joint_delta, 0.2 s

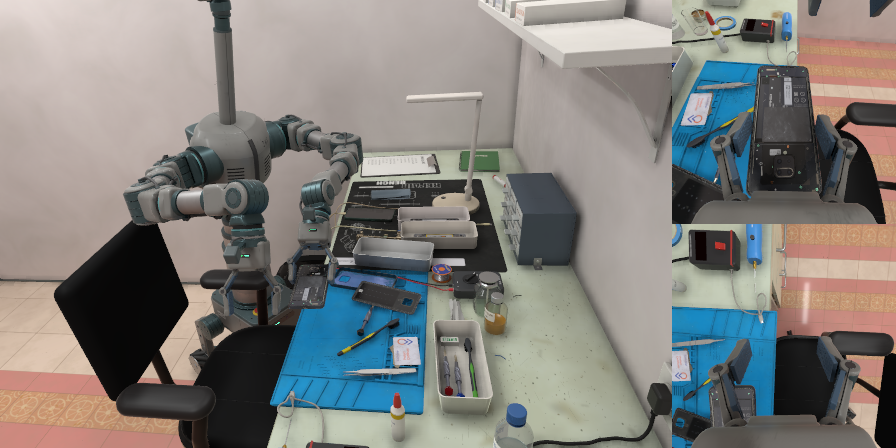R joints 117 40 -92 57 -108 91 65, 713 -438 181, 27 -32 -91, -76 -64 0, 79. L joints 106 -6 -91 59 -104 37 21, 678 -254 138, 49 -65 -58, -80 -60 0, 76. Torso joints 179. Base. Camera 1381 -826 746, -64 61 -46, 72 69 -9

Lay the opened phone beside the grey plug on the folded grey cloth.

R492501512503490503501500 L492501509500489504499491 B500500500
